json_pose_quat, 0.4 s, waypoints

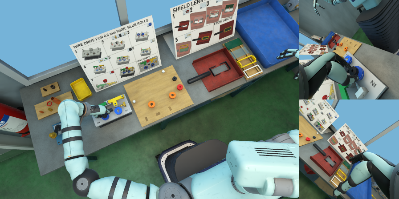R 321 -392 347, 0 0 -100, 100 0 0, 81, tips 13 -10 103, 18 89 104, 3 89 105. L 518 364 101, 0 0 -100, 12 99 0, 14, tips 16 -21 104, 12 -57 105, 6 -38 53. Base. Camera 243 240 966, 28 -13 -95, -42 -91 0
{"right": {"position": [0.321, -0.392, 0.347], "rotation": [0.000, 0.706, 0.708, 0.000], "gripper": 0.081, "thumb": [0.013, -0.010, 0.103], "index": [0.018, 0.089, 0.104], "middle": [0.003, 0.089, 0.105]}, "left": {"position": [0.518, 0.364, 0.101], "rotation": [0.001, 0.059, 0.998, -0.002], "gripper": 0.014, "thumb": [0.016, -0.021, 0.104], "index": [0.012, -0.057, 0.105], "middle": [0.006, -0.038, 0.053]}, "base": [0.000, 0.000, 0.000]}

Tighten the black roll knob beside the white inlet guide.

{"right": {"position": [0.320, -0.392, 0.347]}, "left": {"position": [0.518, 0.364, 0.102], "rotation": [0.000, 0.055, 0.999, -0.002], "gripper": 0.017, "thumb": [0.014, -0.018, 0.104], "index": [0.012, -0.059, 0.105], "middle": [0.006, -0.037, 0.059]}}
